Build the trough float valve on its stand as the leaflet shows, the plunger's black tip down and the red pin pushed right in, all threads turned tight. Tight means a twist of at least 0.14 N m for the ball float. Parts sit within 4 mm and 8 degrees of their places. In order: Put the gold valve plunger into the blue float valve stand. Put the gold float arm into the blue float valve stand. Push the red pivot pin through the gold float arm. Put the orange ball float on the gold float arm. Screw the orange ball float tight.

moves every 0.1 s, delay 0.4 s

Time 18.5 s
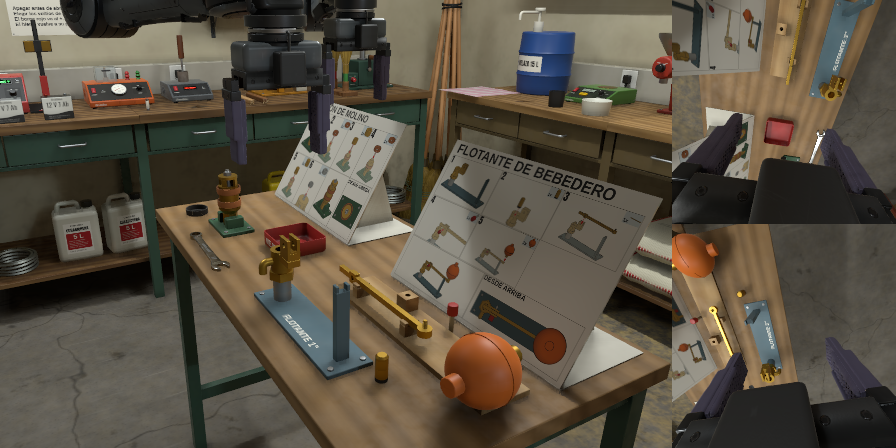C521 R482543416500600500412500452094e412499472 L506538493500600500412500452094e490501581

hold
R497502499500501500500
R493504497500502500460
R484509493500503500460
R475515489500505500460
R466521485500508500500
R461524482500509500500
R458525481500510500460
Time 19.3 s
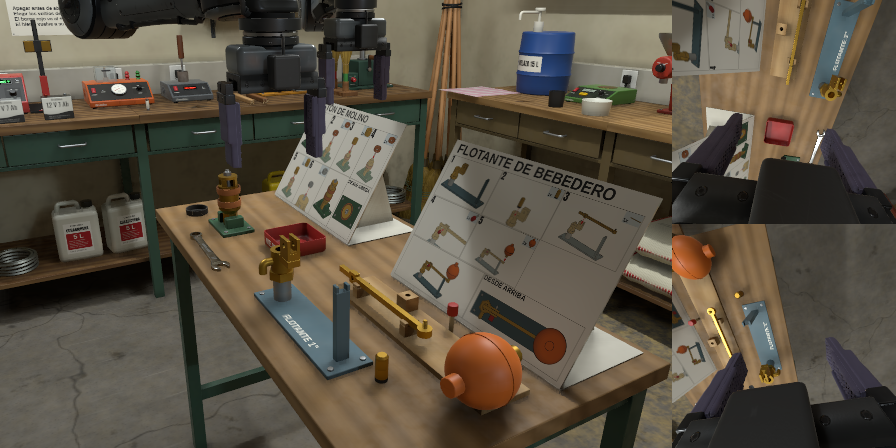C521 R479545415500600500412500453094e411500472 L507538493500600500412500452094e490501581

R457526481500510500470
R457526481499510500500
R458526481499509500500
R457526481500510500500
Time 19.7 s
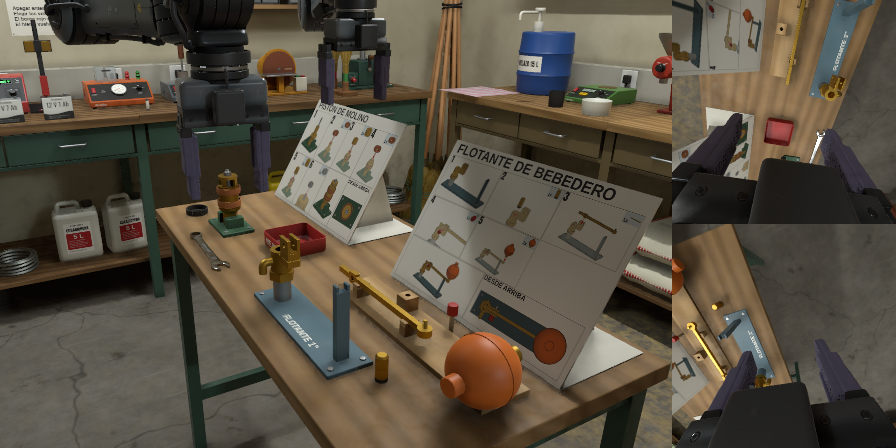C521 R467552409500600500407500462070e405502475 L506538493500600500412500452094e490501581

R457525481500510501500
R458525481499510501500
R458525480499510500500
R461523482500509500500
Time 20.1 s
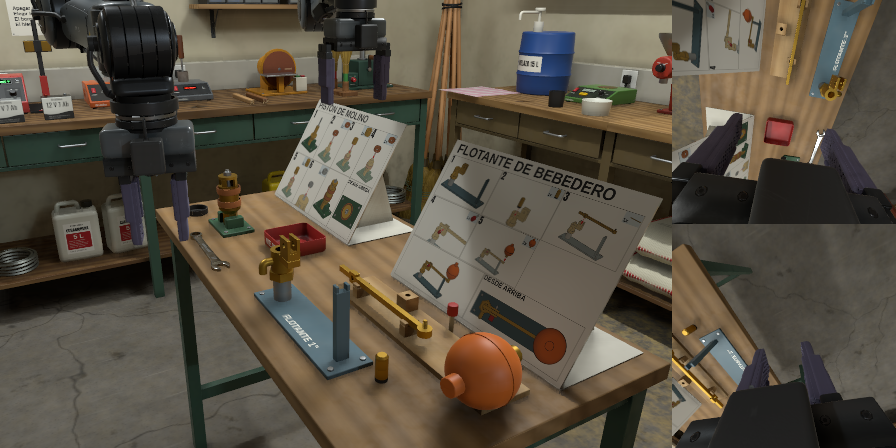C521 R445566399500600500402501479040e399503477 L506538493500600500412500452094e490501581

R465520485500508500500
R474516488499506500500
R483510492499504500500
R492505496
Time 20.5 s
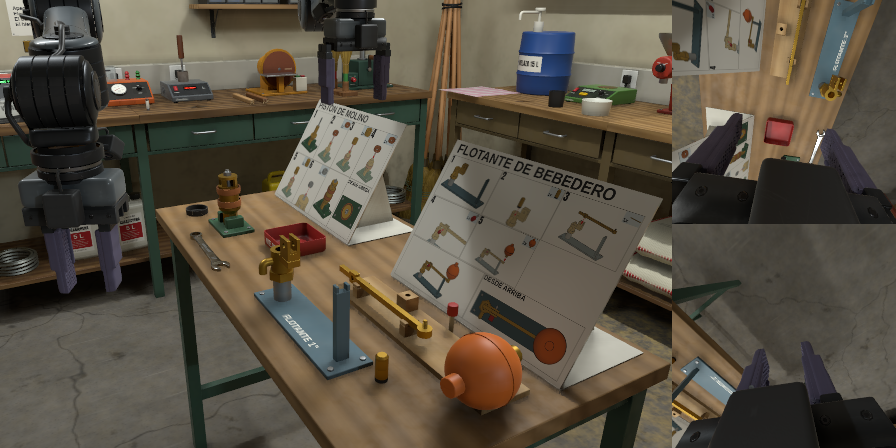C521 R427577391500600500400500494040e397503475 L506538493500600500412500452094e490501581

R497502499
hold
hold
B500501501
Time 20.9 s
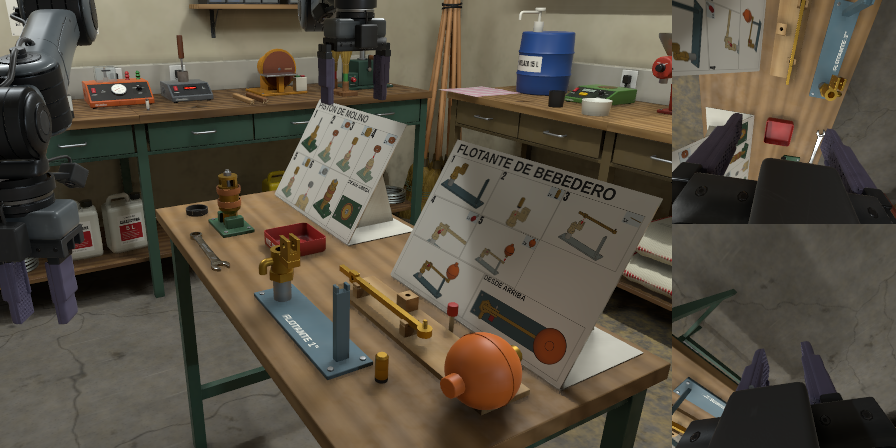C521 R417583386500600500400500502040e396502471 L506538493500600500412500452094e490501581

B500504509
B499509522
B499516536
B498522548
B498526559
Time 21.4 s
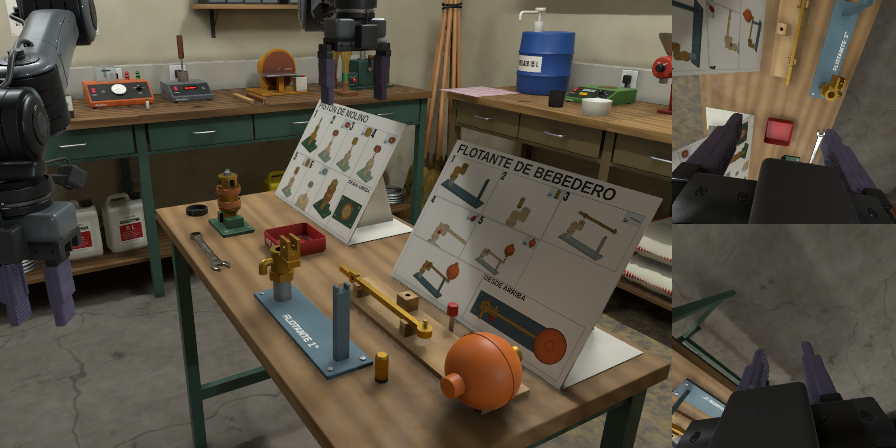C521 R417583386500600500400500501040e396502471 L507538494500600500413500451094e490501581

R500500501 B497530567
B497532571
B496532572
B496531570
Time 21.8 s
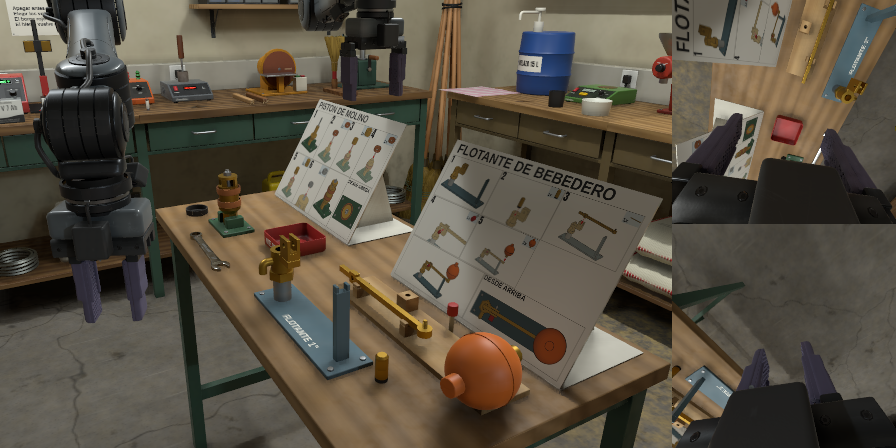C521 R436583389500600500400500492040e408502471 L515538504500600500418500443094e490501590

B497529565
B498526558
B498521548
B498515536
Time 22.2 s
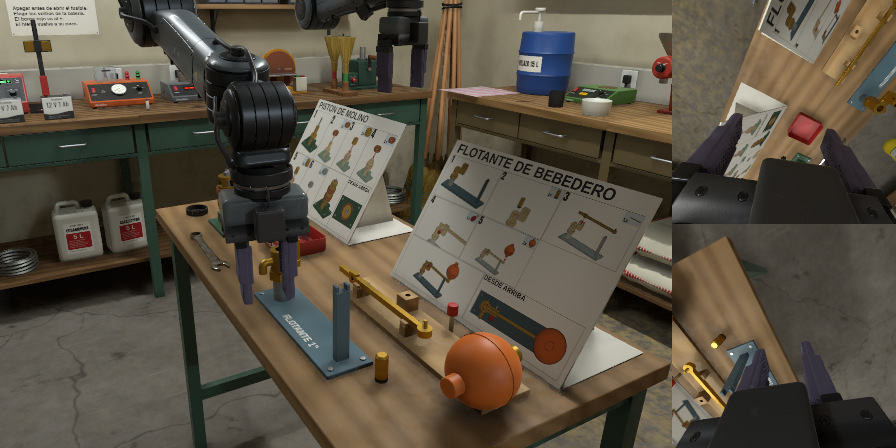C521 R483583402500600500405500468040e432502474 L532538534500600500434500425094e488501608

B499509522
B500504509
R500499498500500500500
R500500499
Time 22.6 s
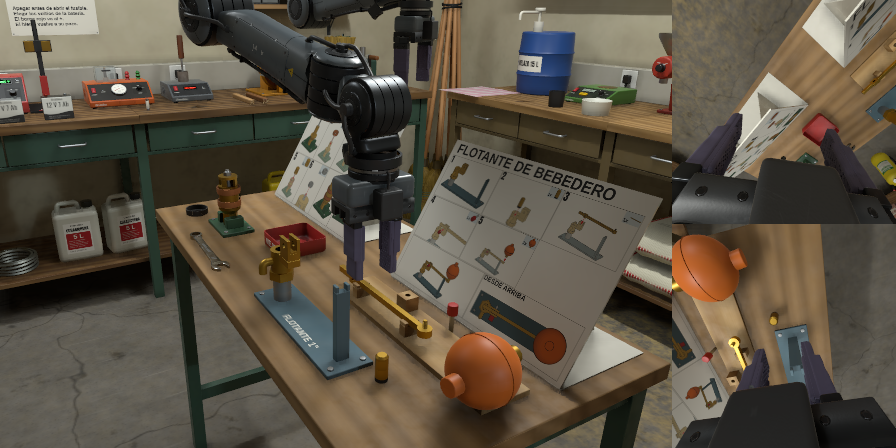C521 R513583419500600500412500453040e452502481 L539538556500600500447500415094e483501623

hold
hold
hold
hold
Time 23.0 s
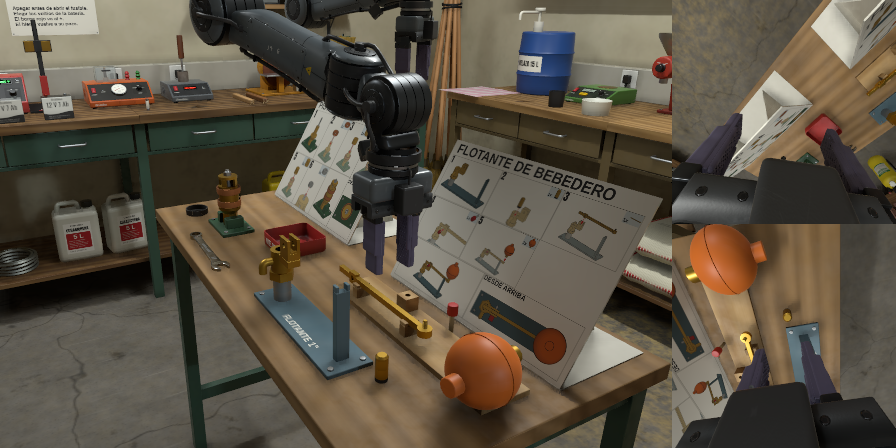C521 R517583421500600500413500451040e456502483 L540538559500600500449500414094e481501626

R500501500 L500501500
R500505500e500505500 L500505500e500505500
R500512500e500513500 L500513500e500513500
R500520500e500519500 L500520500e500519500
R500525500e501520499 L500525500e499521501
R500526500e501520499 L500525500e499520501
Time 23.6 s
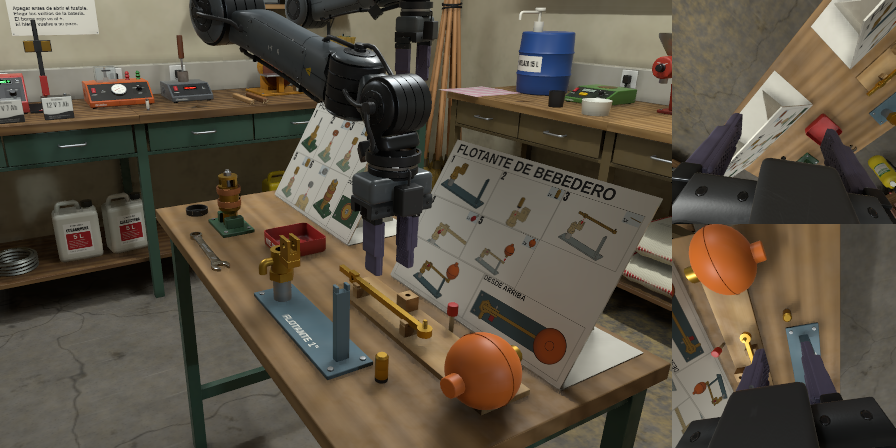C521 R517583421500600500413500451040e456502483 L540539559500600500449500414094e481501626

R500521500e500520500 L500521500e500520500
R500519500e500520500 L500520500e500520500
R500519500e500520500 L500519500e500520500
R500519500e500520500 L500518500e500520500
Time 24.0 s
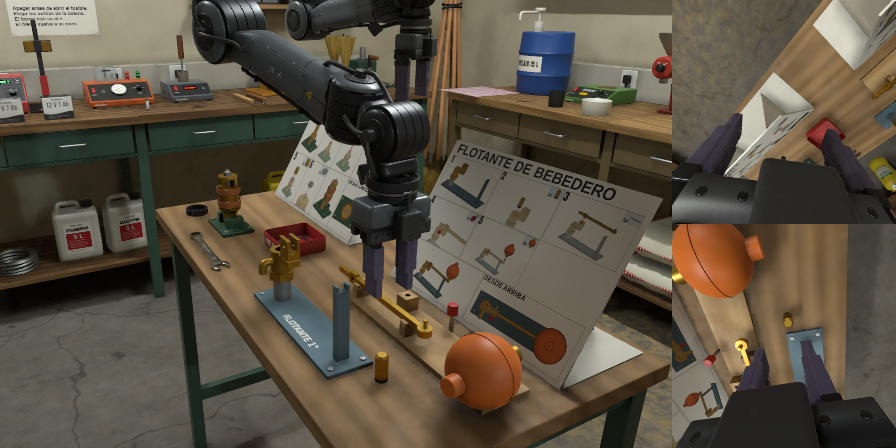C521 R517593421500600500413500451040e457509483 L540548559500600500449500414094e481508626

R500514500e499521501 L500514500e501521499
R500507500e498514502 L500507500e501514499
hold
hold
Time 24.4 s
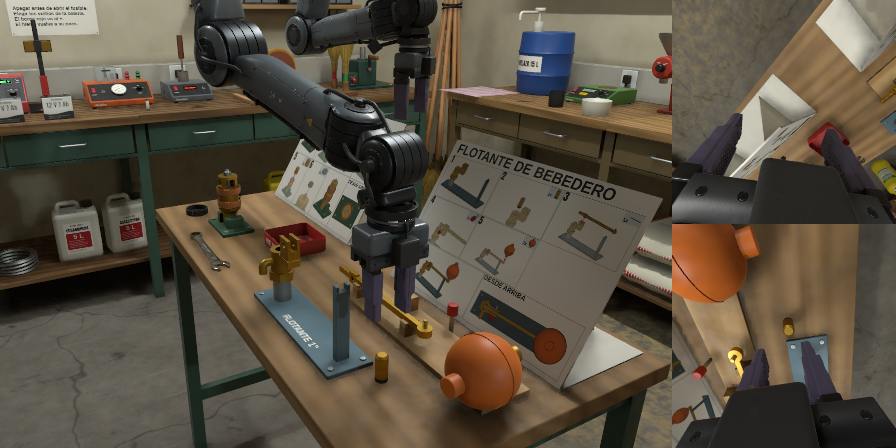C521 R517602421500600500413500451040e457518483 L540557559500600500449500414094e481517626

hold
hold
R499505499
R498511499 L500500500
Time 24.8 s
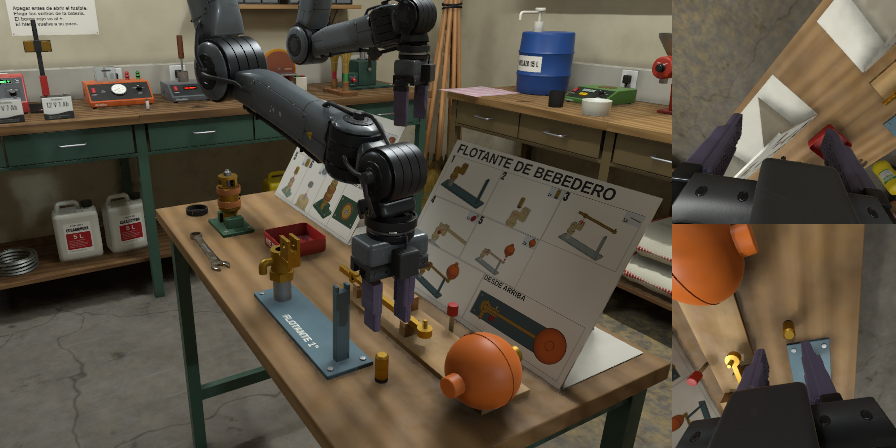C521 R517604421500600500413500451040e456524483 L540560559500600500449500414094e481523626

R497519498500501500500
R496525497
R497524497500501500500
R498520499
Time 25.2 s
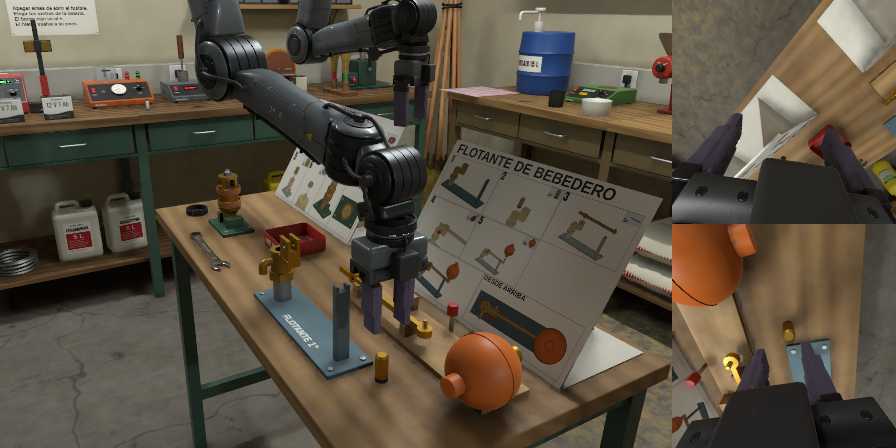C521 R517606421500600500413500451040e456524483 L540560559500600500449500414094e481523626

R499516500
R500511500
R500505499
hold
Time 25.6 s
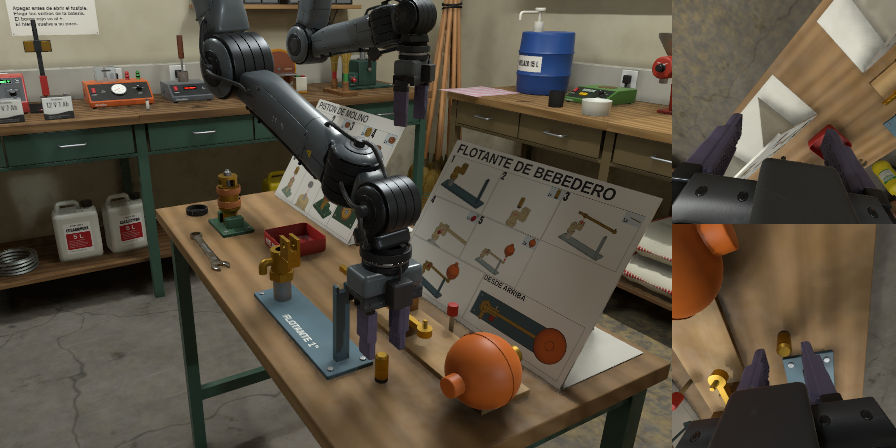C521 R515615420500600500412500452040e459522480 L540560559500600500449500414094e481523626

hold
R500500501
R500500501500500500460
hold
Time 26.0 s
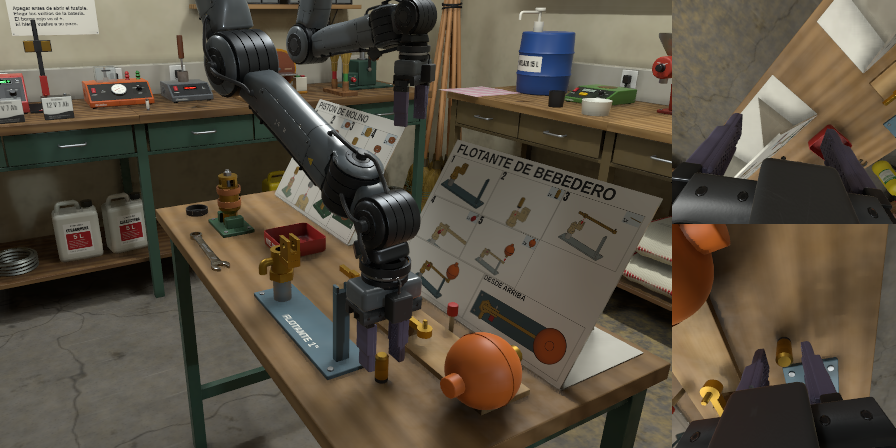C521 R515620420500600500412500452040e461521478 L540560559500600500449500414094e481523626

hold
hold
hold
hold
hold
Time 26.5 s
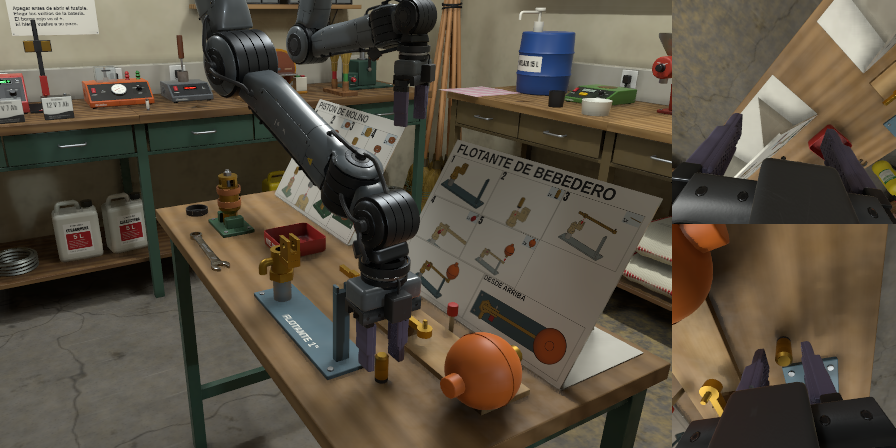C521 R515620420500600500412500452034e461521478 L540560559500600500449500414094e481523626

hold
R500496500
R500490500
R500481499
R501472499
R501466500
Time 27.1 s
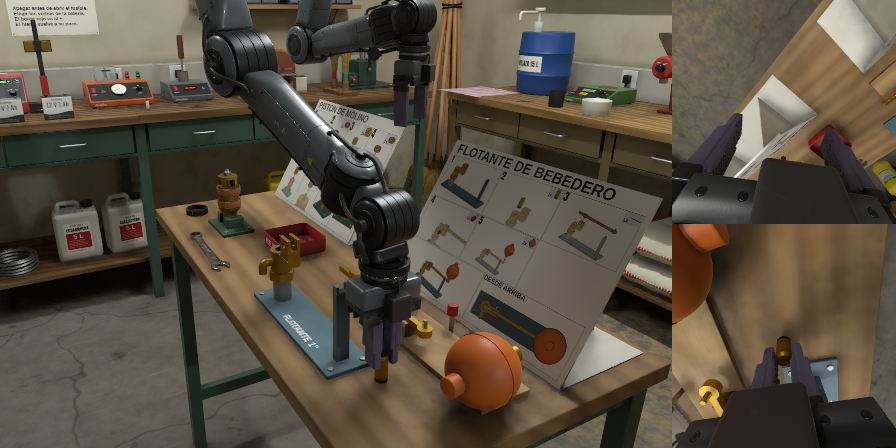C521 R515620420500600500412500452018e461521478 L540560559500600500449500414094e481523626

R500464501
R498464503
R496465506
R492466511
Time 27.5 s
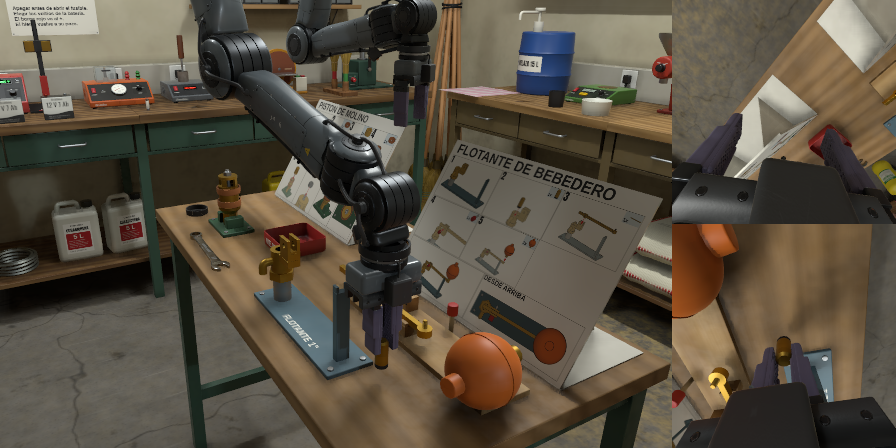C521 R515612420500600500412500452018e458523481 L540560559500600500449500414094e481523626

R488467516
R485468521
R482469526
R478471531
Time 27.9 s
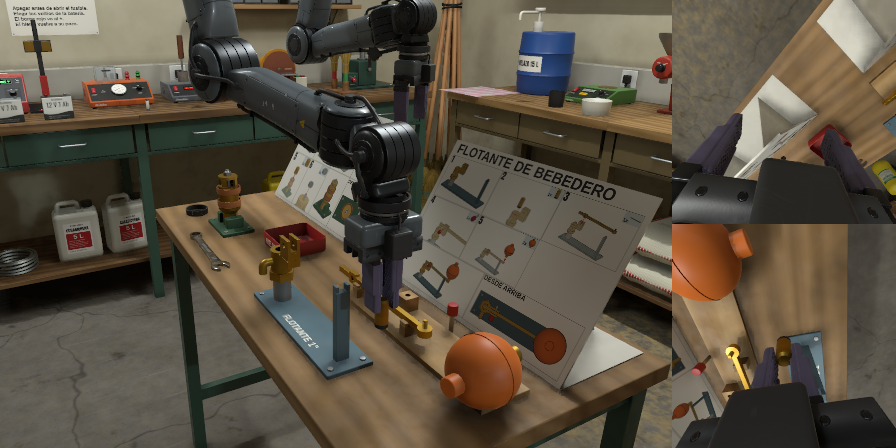C521 R514596421500600500412500452018e452525486 L540560559500600500449500414094e481523626

R475473535
R475478536
R475484536
R474491537
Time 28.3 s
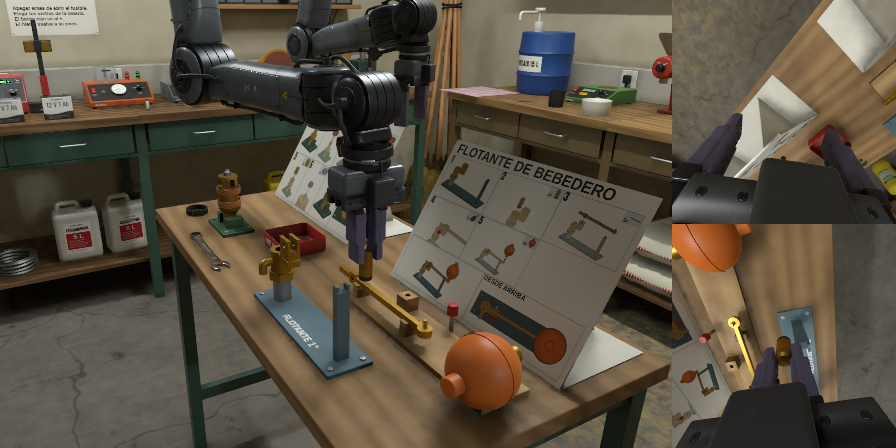C521 R508581430500600500412500452018e442527493 L540560559500600500449500414094e481523626

R473498538
R473506538
R473512539
R474517539
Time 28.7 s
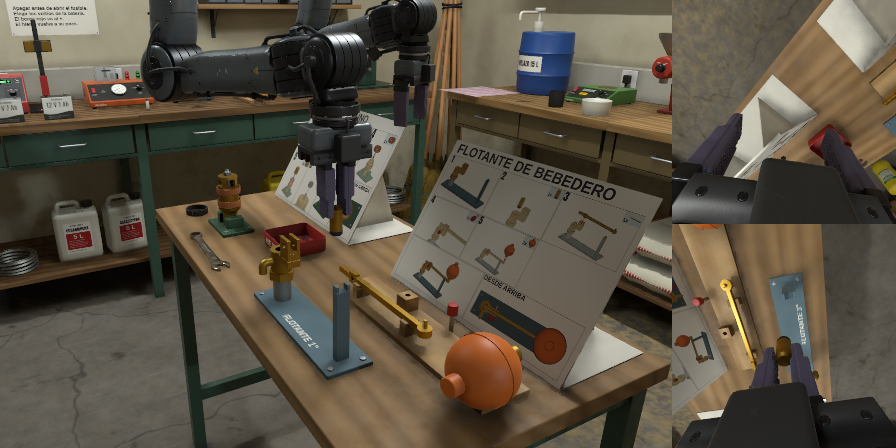C521 R499572444500600500412500452018e427527502 L540560559500600500449500414094e481523626

R474520538
R477522534
R482524527
R490525515
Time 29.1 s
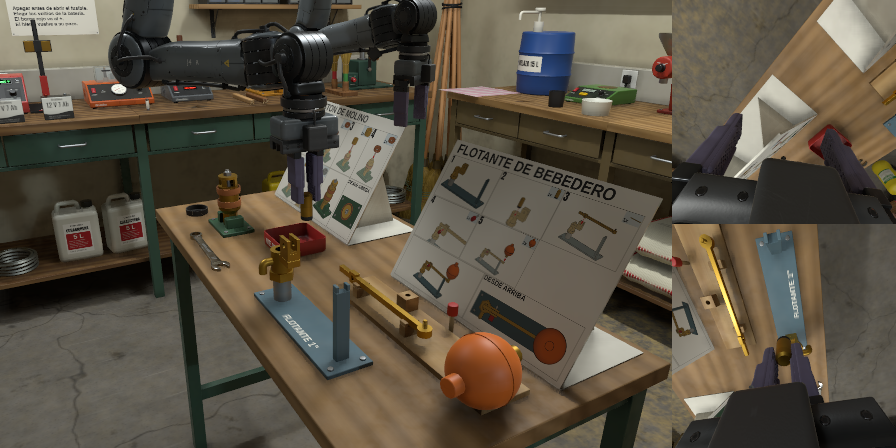C521 R485573463500600500412500452018e410522512 L540560559500600500449500414094e481523626

R496524505
R500516501
R500508500
R500504499
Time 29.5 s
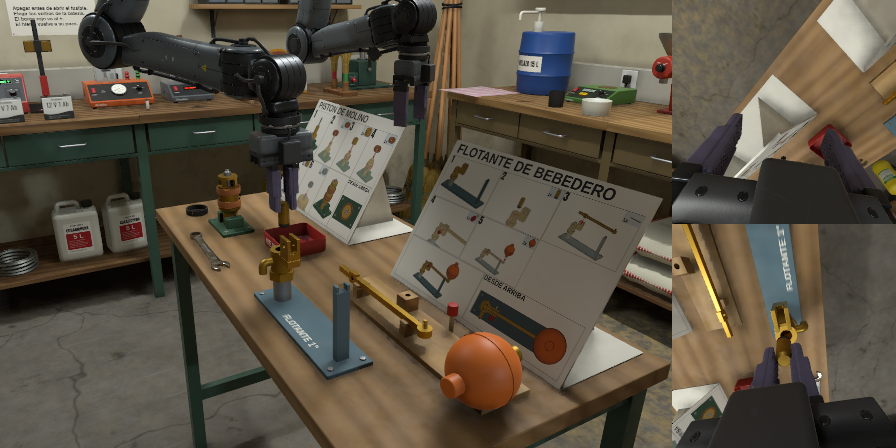C521 R475583478500600500412500452018e396514519 L540560559500600500449500414094e481523626

R500503500
R500502500
hold
hold
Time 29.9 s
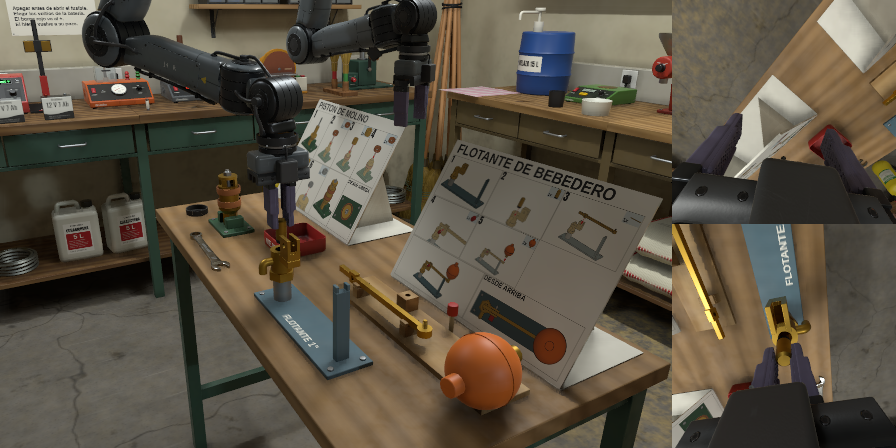C521 R474591479500600500412500452018e398514522 L540560559500600500449500414094e481523626

hold
R500502500
R499504500
R499506500
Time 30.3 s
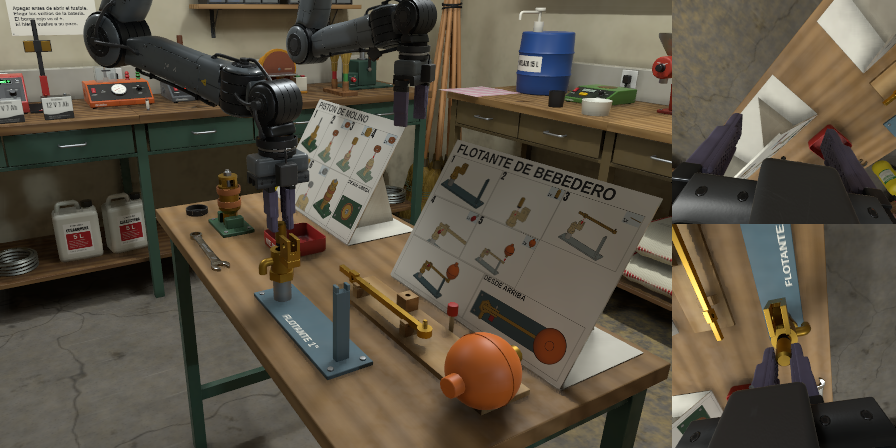C521 R474592479500600500412500452018e398514522 L540560559500600500449500414094e481523626

R500508500
R500509500
R500509500
R500509500
R500509500
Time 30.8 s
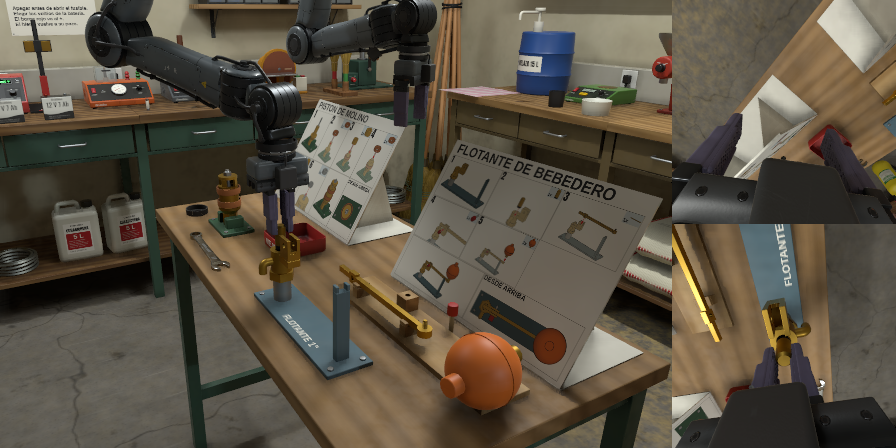C521 R474593479500600500412500452018e399514523 L540560559500600500449500414094e481523626

R500509500
R500507500
R500504500
R500501500
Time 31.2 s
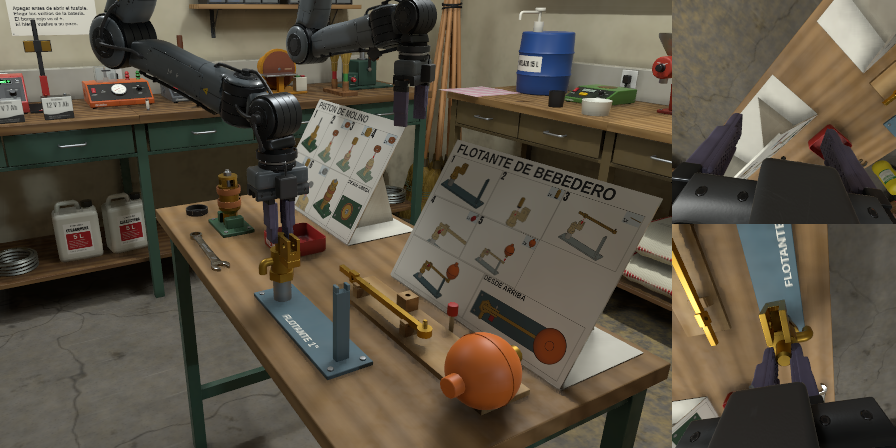C521 R474598479500600500412500452018e400515523 L540560559500600500449500414094e481523626

hold
hold
R500500500500501500513
hold
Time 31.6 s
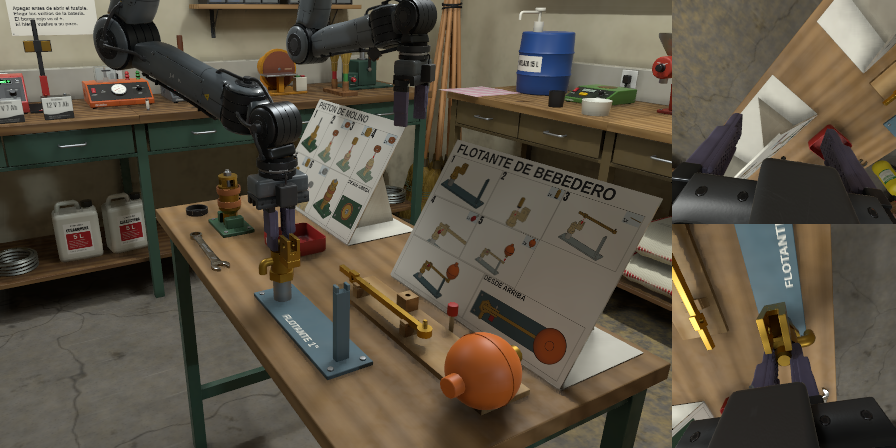C521 R474601479500600500412500452018e401515524 L540560559500600500449500414094e481523626

hold
hold
hold
hold
hold
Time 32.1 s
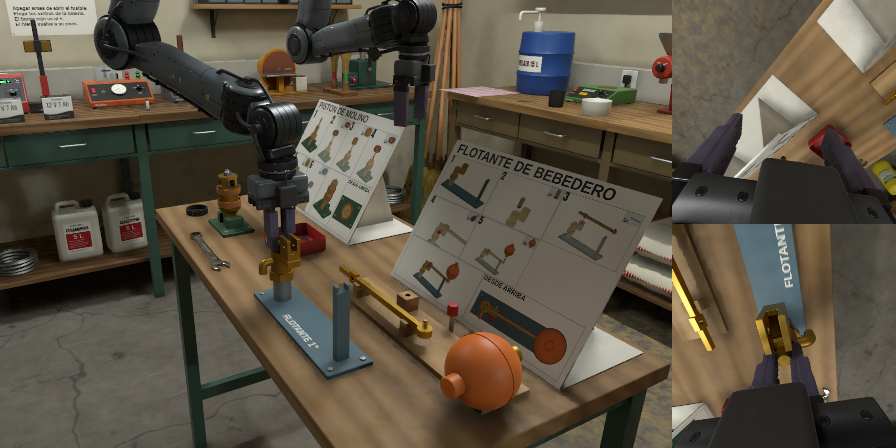C521 R474601479500600500412500452018e402515524 L540560559500600500449500414094e481523626

hold
R500495500
R500488500
R500478500
R501471500
R507471497
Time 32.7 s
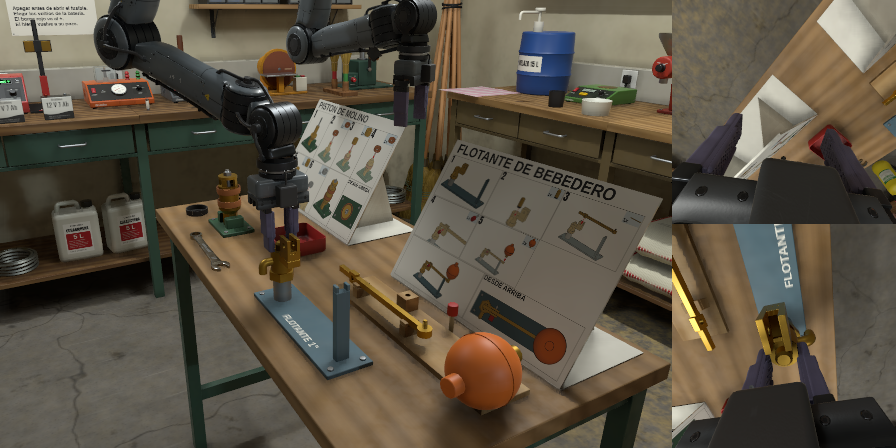C521 R474600479500600500412500453031e402515524 L540560559500600500449500414094e481523626

R515476495
R528487490500499501500
R539498487
R545509485
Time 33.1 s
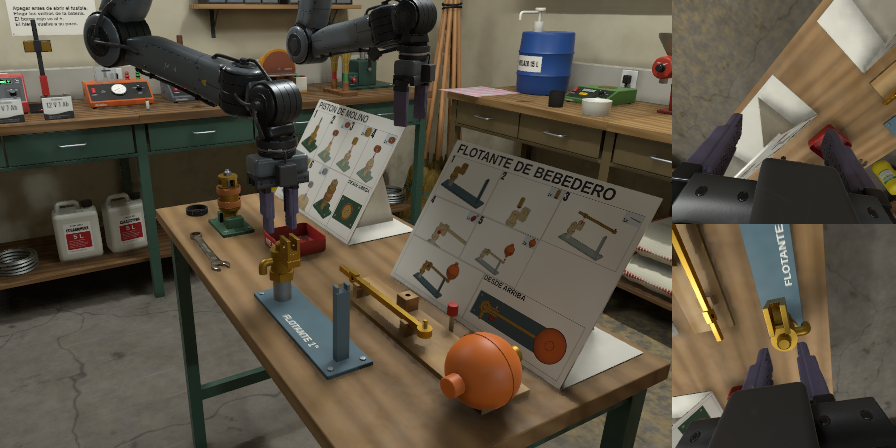C521 R474590479500600500412500453031e398514522 L540560559500600500449500414094e481523626

R546517485
R544525486
R541532486
R538536487
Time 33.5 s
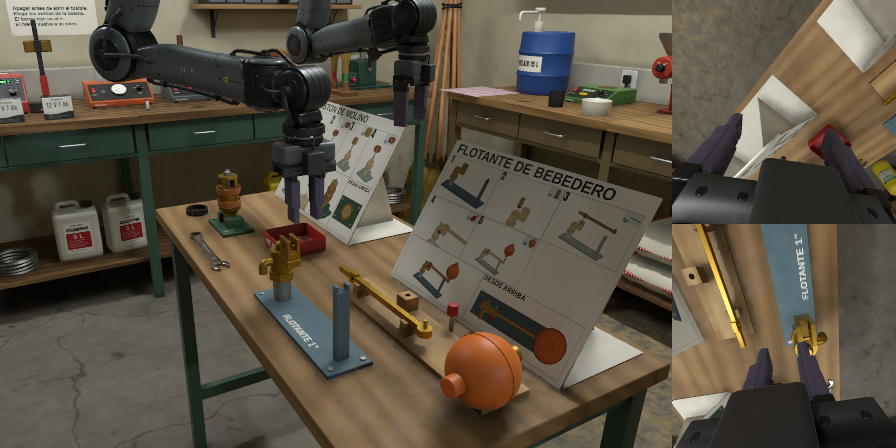C521 R488586474499600500412499452031e404520512 L540560559500600500449500414094e481523626

R536538488
R531538490
R524536492
R513531496
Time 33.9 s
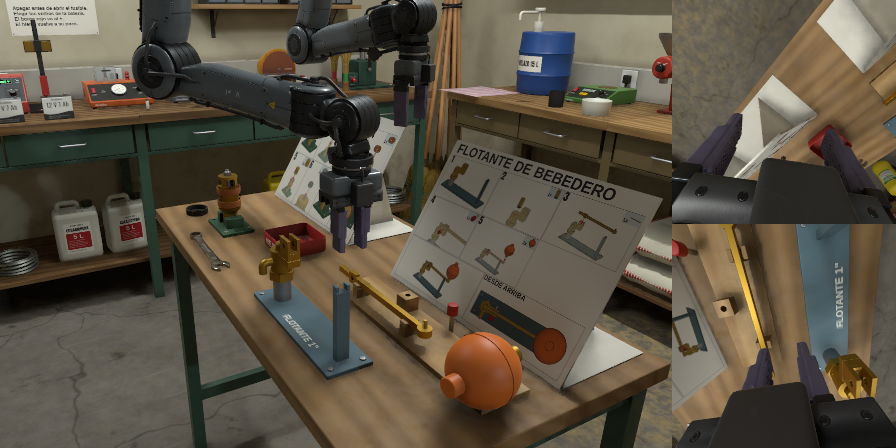C521 R507599468499600500412499452031e424526505 L540560559500600500449500414094e481523626

R504525499
R498518500
R499511500
R500505500
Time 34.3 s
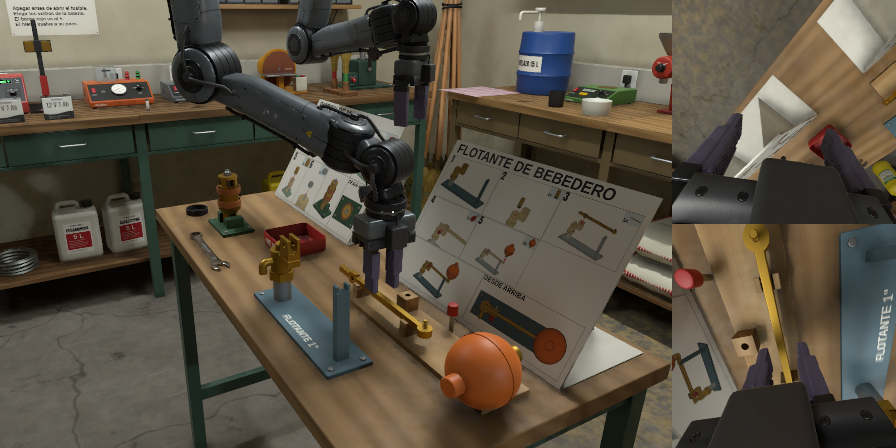C521 R519615464499600500412499452031e442527501 L540560559500600500449500414094e481523626

hold
hold
hold
R500501500
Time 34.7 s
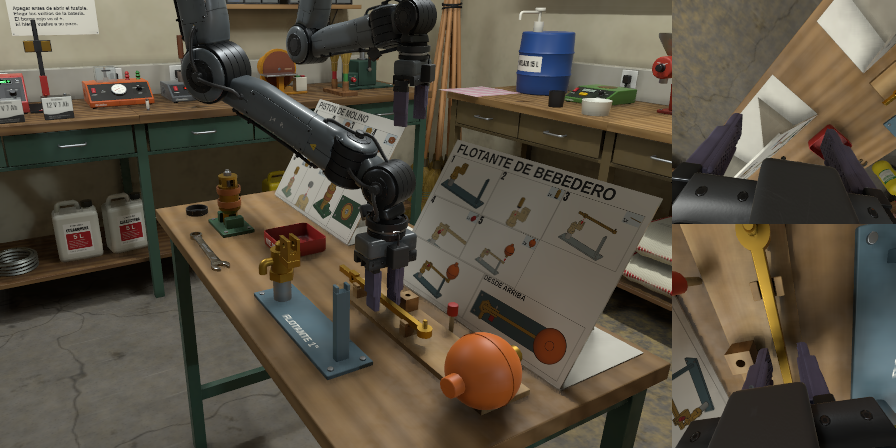C521 R519622464499600500412499452031e447527500 L540560559500600500449500414094e481523626

R500502499500500500469
hold
hold
hold
hold
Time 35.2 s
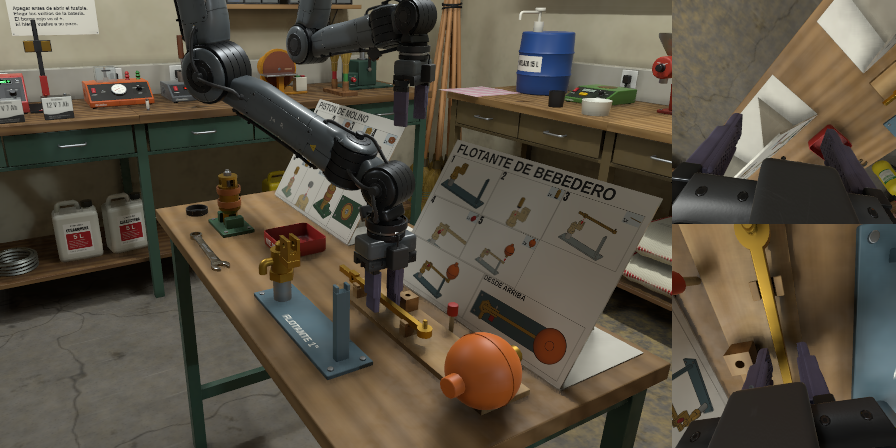C521 R519622464499600500412499452031e447527500 L540560559500600500449500414094e481523626

hold
hold
hold
R500492500
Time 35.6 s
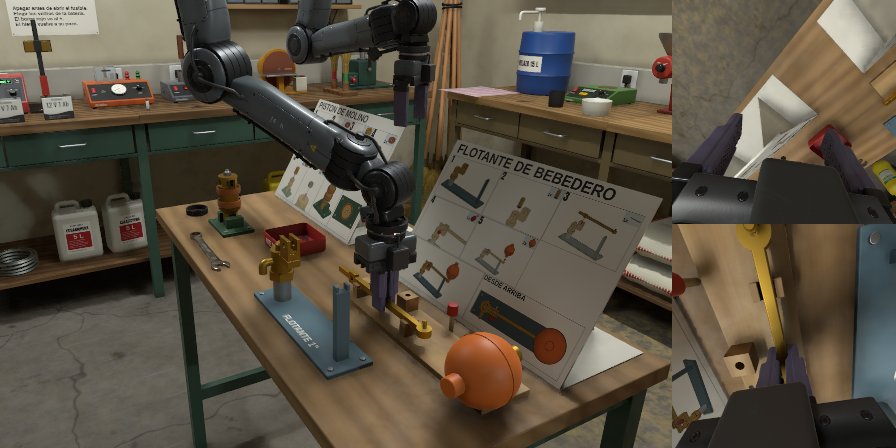C521 R519622464499600500412499452010e447527500 L540560559500600500449500414094e481523626

R499482499499500500500
R493471495497499501500
R484464490496499502500
R475461485494500504500
R470461482492500505500
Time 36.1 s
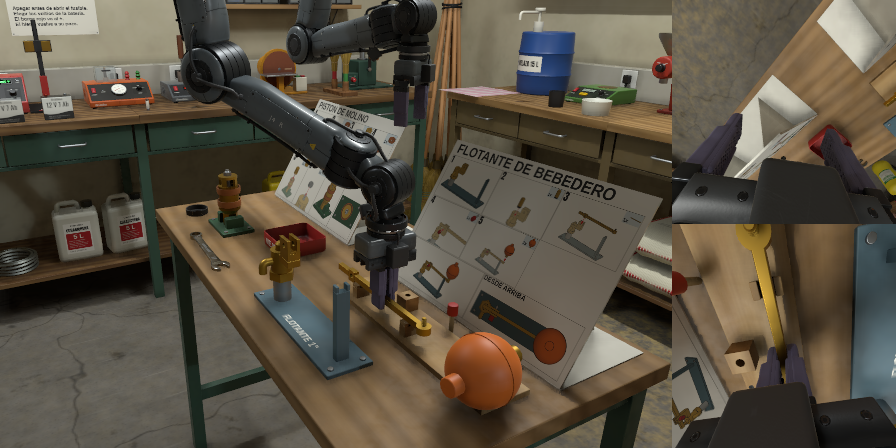C521 R519620464499600500412499452009e447527500 L540560559500600500449500414094e481523626

R469461481491499505500
R468461482492499505500
R468461482492499505500
R470464482492500504500
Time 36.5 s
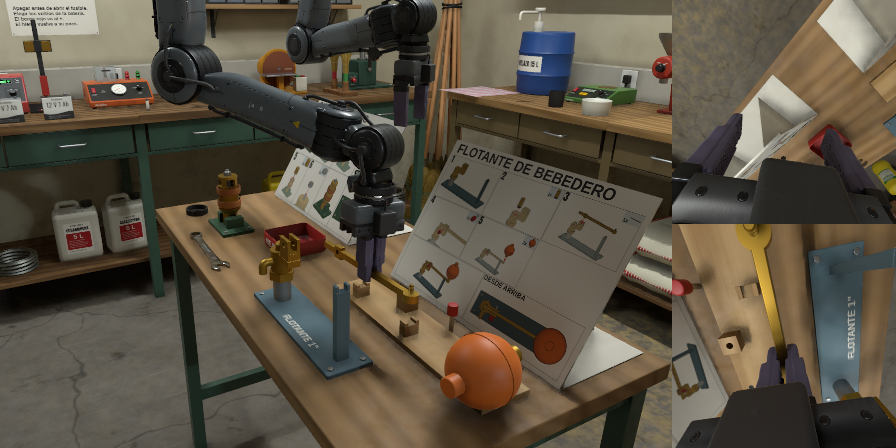C521 R511604459495600492413492451009e435527497 L540560559500600500449500414094e481523626

R478479486494500503500
R487496491496500502500
R495504497
R498504499
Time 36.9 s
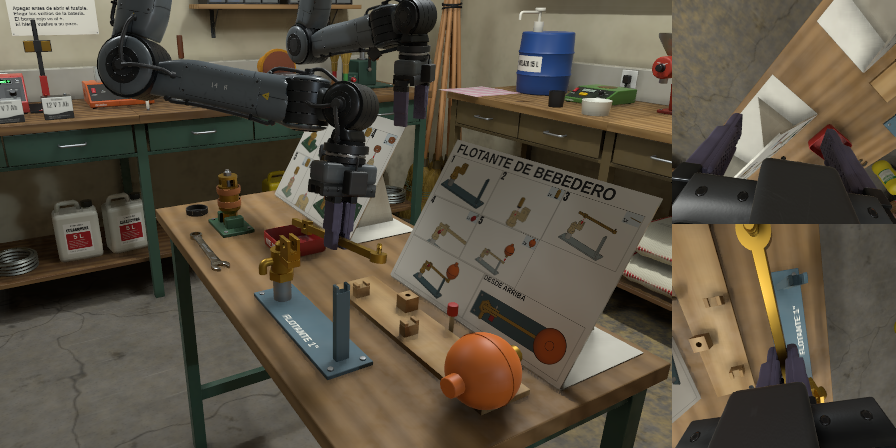C521 R497587451489597479415480452009e418524483 L540560559500600500449500414094e481523626

R500503499500500501500
R500502499
R501501499
hold
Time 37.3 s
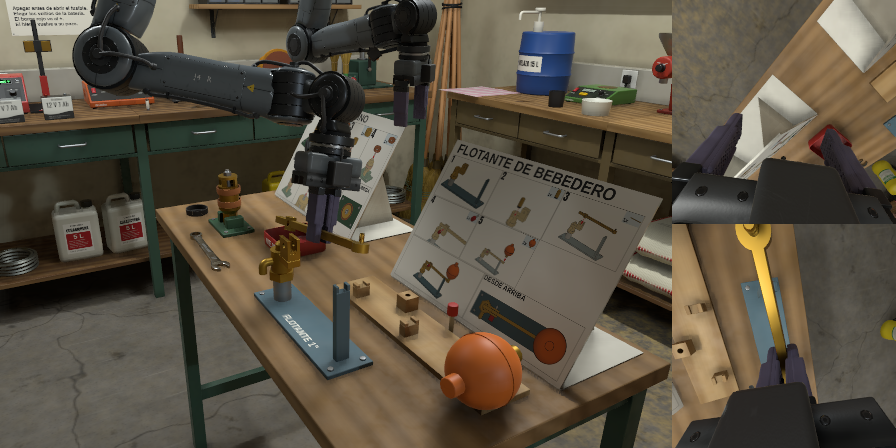C521 R492585448487596474415476453009e412520477 L540560559500600500449500414094e481523626

hold
hold
R500501500
R500503501500500499500
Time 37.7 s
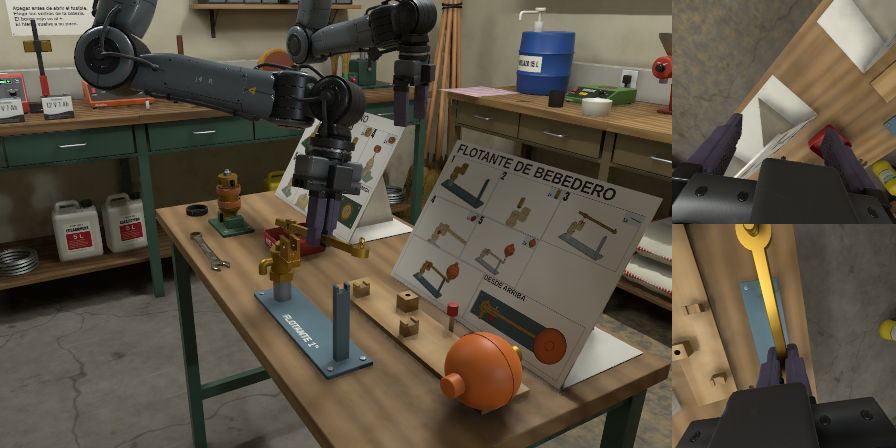C521 R492587448486596474415475453009e412521477 L540560559500600500449500414094e481523626

R500503501
R500503500
R501502500
R502502501501500499500
R502503501504500493500
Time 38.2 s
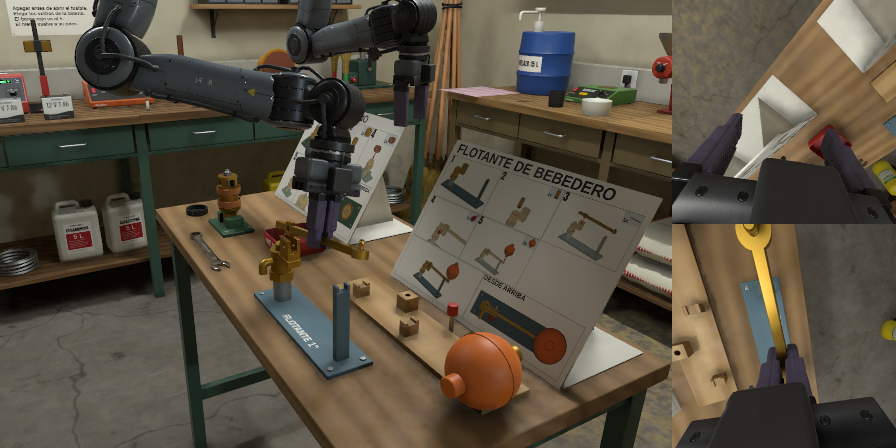C521 R492588448487596474415476453009e412521477 L540560559500600500449500414094e481523626

R500505500507500487500
R498507500507501485500
R497509500506502487500
R498508499503502492500
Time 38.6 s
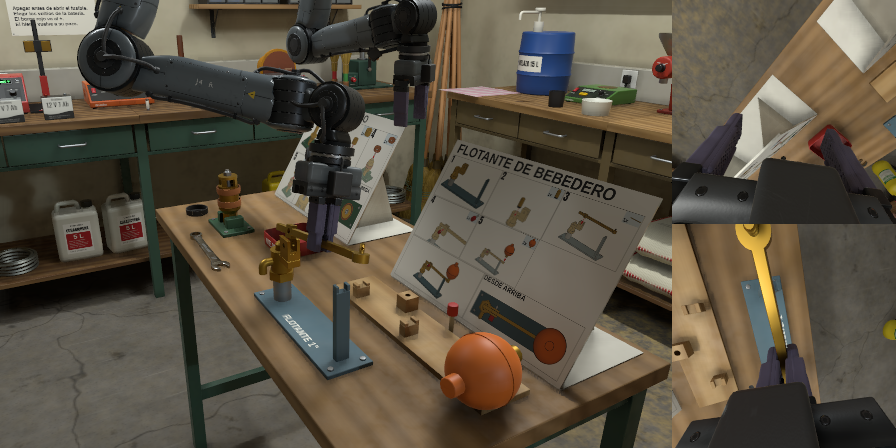C521 R492589448487596475415476453009e412521479 L540560559500600500449500414094e481523626

R499507500
R499505500
R499504501
R500505501
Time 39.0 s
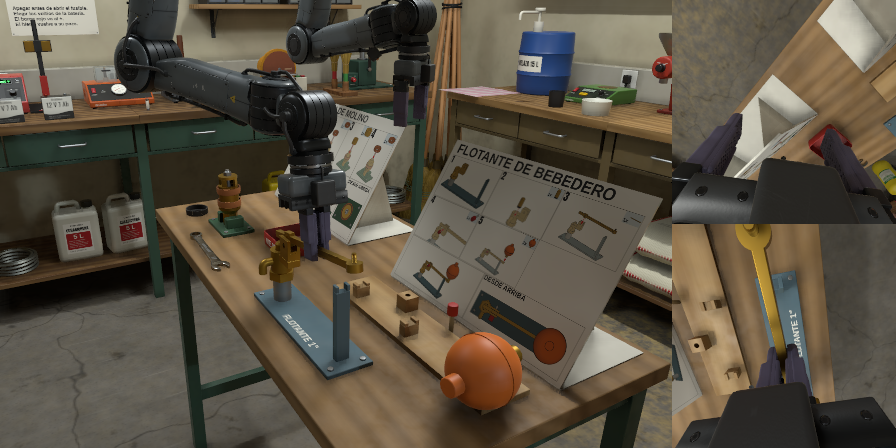C521 R491593448507599486412500452009e416524508 L540560559500600500449500414094e481523626

R499506501
R499507501
R500508500
R500508500e499500497
